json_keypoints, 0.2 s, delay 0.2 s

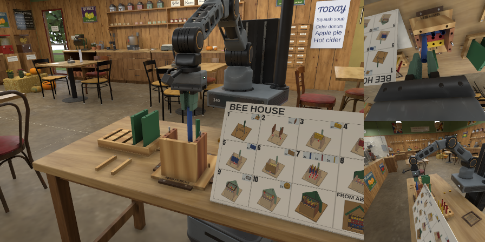R 619 117 260, -1 0 -100, 23 -97 0, 15. Base. Camera 1210 562 468, -74 -59 -33, -62 78 -3
{"arm": {"points": [620.0, 117.0, 380.3, 615.2, 134.0, 260.3, 623.3, 99.9, 260.3]}, "base": [0.0, 0.0, 0.000]}

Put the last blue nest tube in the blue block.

{"arm": {"points": [620.2, 116.9, 342.8, 616.2, 133.0, 222.8, 623.9, 100.8, 222.8]}}
